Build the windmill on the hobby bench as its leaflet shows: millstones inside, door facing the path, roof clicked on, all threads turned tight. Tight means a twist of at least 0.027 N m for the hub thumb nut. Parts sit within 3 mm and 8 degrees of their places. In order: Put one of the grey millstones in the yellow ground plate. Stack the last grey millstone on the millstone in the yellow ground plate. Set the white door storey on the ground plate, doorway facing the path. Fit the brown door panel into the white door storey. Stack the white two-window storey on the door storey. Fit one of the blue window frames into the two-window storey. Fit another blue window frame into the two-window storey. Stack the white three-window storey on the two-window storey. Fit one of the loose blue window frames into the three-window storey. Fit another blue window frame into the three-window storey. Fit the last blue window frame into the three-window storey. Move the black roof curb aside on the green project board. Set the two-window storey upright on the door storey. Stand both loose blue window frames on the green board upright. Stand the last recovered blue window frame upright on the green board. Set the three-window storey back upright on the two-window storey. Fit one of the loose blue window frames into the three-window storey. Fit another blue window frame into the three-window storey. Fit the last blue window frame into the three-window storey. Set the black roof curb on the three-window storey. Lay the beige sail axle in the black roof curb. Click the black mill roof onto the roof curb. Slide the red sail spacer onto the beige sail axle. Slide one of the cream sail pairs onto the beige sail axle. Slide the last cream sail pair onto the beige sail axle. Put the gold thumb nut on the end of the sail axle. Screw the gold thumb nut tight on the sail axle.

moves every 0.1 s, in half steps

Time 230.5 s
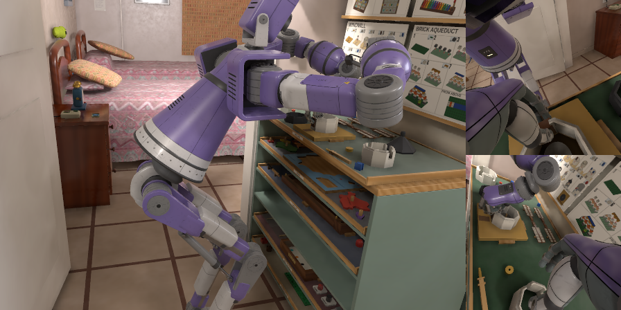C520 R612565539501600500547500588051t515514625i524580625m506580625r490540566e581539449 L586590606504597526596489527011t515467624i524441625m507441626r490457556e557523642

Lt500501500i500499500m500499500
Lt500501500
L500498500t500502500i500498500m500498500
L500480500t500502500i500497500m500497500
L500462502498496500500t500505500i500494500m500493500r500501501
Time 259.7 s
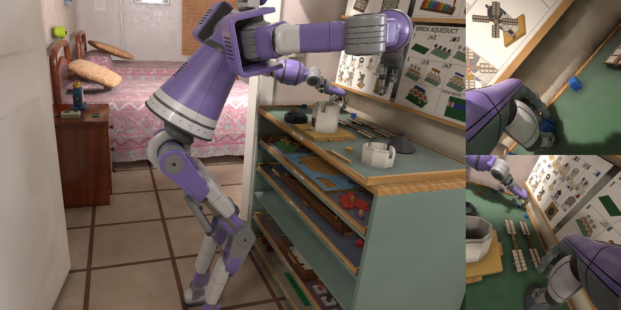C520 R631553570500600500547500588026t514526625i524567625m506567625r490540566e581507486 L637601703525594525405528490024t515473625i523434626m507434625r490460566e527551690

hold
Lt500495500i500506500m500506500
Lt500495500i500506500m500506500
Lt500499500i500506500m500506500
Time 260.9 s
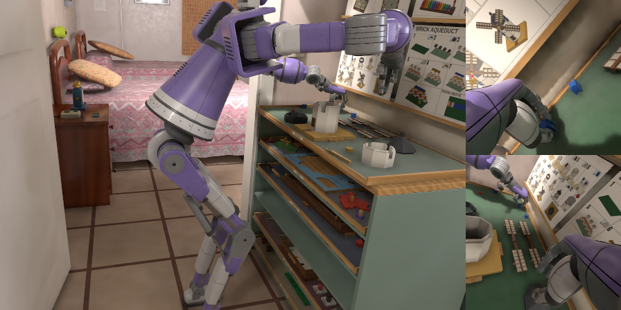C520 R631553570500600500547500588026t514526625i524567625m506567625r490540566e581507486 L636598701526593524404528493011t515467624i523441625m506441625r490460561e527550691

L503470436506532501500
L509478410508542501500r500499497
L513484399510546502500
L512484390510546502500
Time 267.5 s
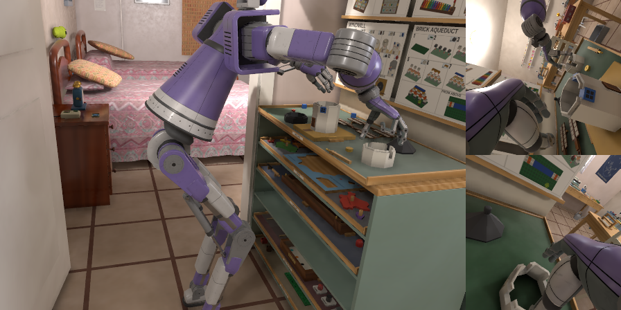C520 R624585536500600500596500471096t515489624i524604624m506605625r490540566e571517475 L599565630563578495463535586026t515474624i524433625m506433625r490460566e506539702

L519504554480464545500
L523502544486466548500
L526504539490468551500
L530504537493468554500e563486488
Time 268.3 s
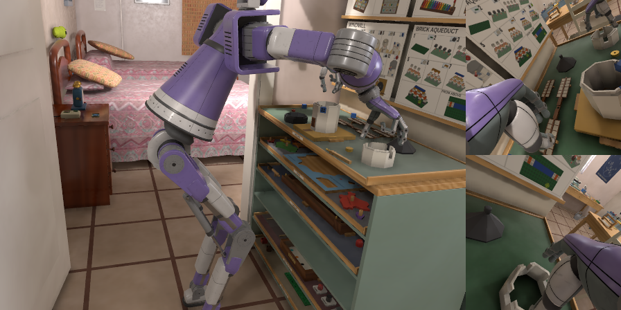C520 R624585536500600500596500471096t515489624i524604624m506605625r490540566e571517475 L608568646503600499414503550026t515474624i524433625m506433625r490460566e524535698

hold
hold
hold
R498518498
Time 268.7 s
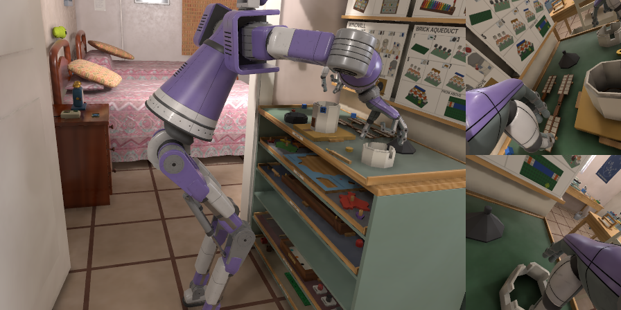C520 R624585536500600500596500471096t515489624i524604624m506605625r490540566e571517475 L608568646500600500412500547026t515474624i524433625m506433625r490460566e526535698

R498536498500502500500
R498540500
R500534500
R498522500
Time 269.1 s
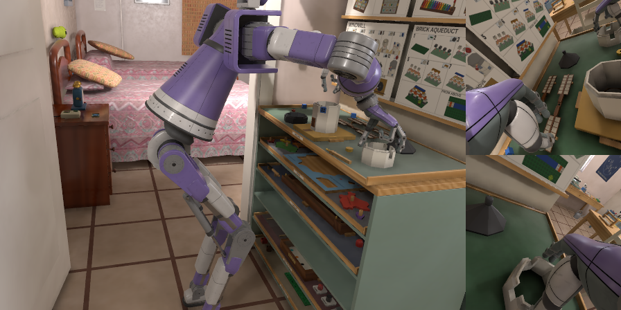C520 R624593535500600500596500471096t515489624i524604624m506605625r490540566e572519477 L608568646500600500412500547026t515474624i524433625m506433625r490460566e526535698

hold
hold
hold
Rt500508501i500492501m500495500
hold
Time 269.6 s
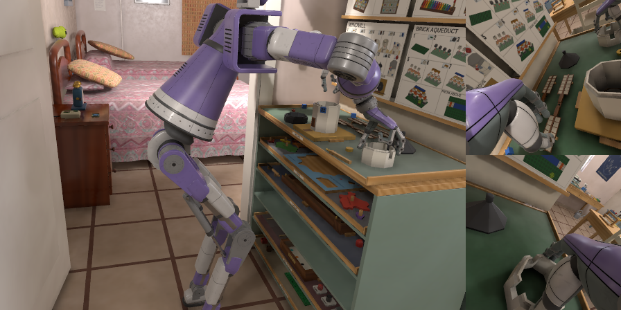C520 R624594535500600500596500471096t515491624i524603625m506604625r490540566e572520477 L608568646500600500412500547026t515474624i524433625m506433625r490460566e526535698

Rt500505501i500497501
Ri500497501m500499500
Rt500510502i499494501m500497500r500500499
Rt501517503i499490502m500494501r500500497
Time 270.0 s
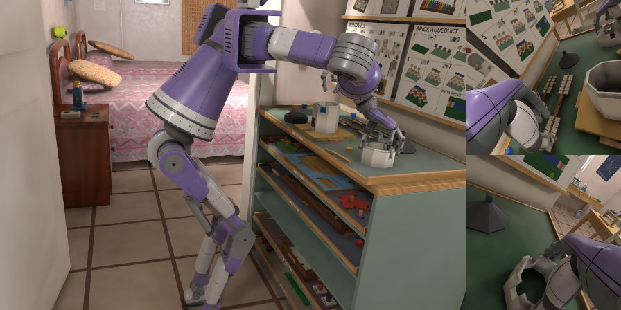C520 R624594535500600500596500471093t515492624i524600625m506601625r490540566e572520477 L608568646500600500412500547026t515474624i524433625m506433625r490460566e526535698

Rt501520503i499489502m500492501
Rr500500497
R500488502498496500500m500492500r500500497
R501468504500488500500
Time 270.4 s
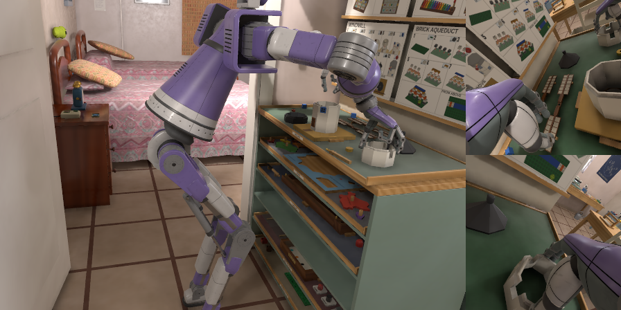C520 R624593535500600500596500472092t515494624i524601625m506601626r490540562e572520476 L608568646500600500412500547026t515474624i524433625m506433625r490460566e526535698

R499450516500474498500r500500497
R494440537501454494500
R491442557502442490500r500501497
R488444571502436488500
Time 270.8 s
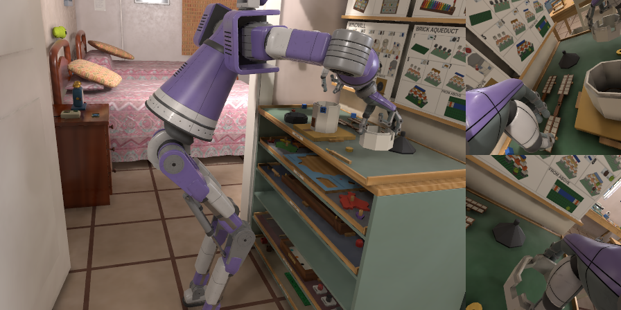C520 R623580544505600501600495506092t515494624i524600625m506601625r490541558e568517473 L608568646500600500412501547026t515474624i524433625m506433625r490460566e526535698

R486452575502438488500e502484502
R483454578500438488500r500501498
R483460576498438488500
R481462576496436487500
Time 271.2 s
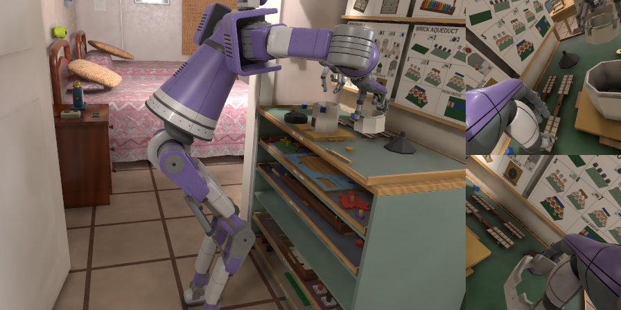C520 R620571561513599504586487549092t515494624i524600625m506601625r490542556e570514475 L608568646500600500412500547026t515474624i524433625m506433625r490460566e526535698

R480464574496436489500
R478468569493438491500
R477470565493438493500e528470527
R475470565491436494500
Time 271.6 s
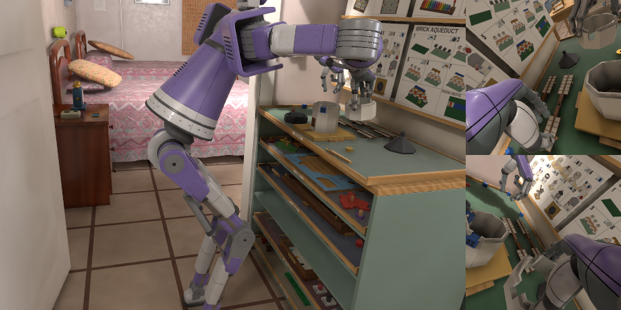C520 R615564575517598506554486583092t515494624i524600625m506601625r490542556e575510479 L608568646501600500412501547026t515474624i524433625m506433625r490460566e526534697

R476474559490438498500
R477478555490440500500
R479478553490440500500
R478480549490442500500
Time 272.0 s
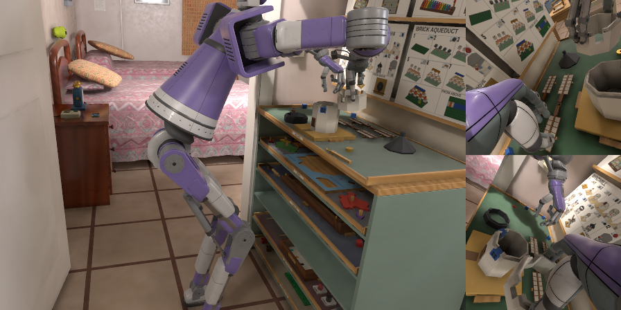C520 R611560587515599505514493599092t515494624i524600625m506601625r490542556e582504488 L608568646500600500412500547026t515474624i524433625m506433625r490460566e526534697

R476482549489440502500
R474484548491438505500
R474486548491436507500
R474488546491436507500e538502575 Le500500502
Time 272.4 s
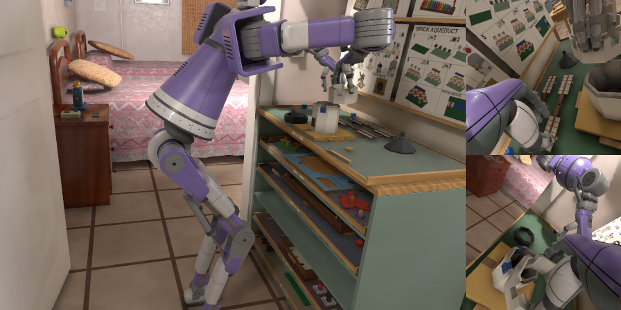C520 R605557597510599504470500595092t515494624i524600625m506601625r490542556e590504500 L608568646500600500412500547026t515474624i524433625m506433625r490460566e526534697

R472490544491436507500e534502579
R472492544492436509500e532506586
R475498540492438509500
R478506537495438507500
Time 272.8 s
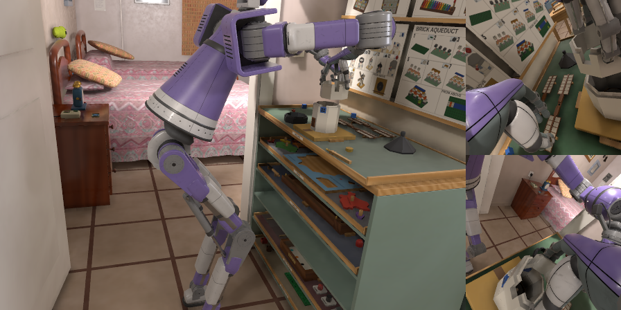C520 R600556605503600501431501572092t515494624i524600625m506601625r490542556e596505518 L608568646500600500412500547026t515474624i524433625m506433625r490460566e526534698

R481518529495442505500
R487530520497452504500
R494530509498470502500
R497516504500486500500
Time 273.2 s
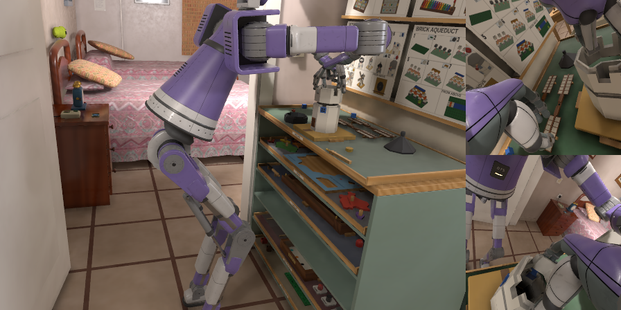C520 R597561609500600500413500548092t515494624i524600625m506601625r490542556e599510531 L608568646500600500412500547026t515474624i524433625m506433625r490460566e526534698

R500504500500496500500t499518502i500489502r500501500
hold
hold
R500506500
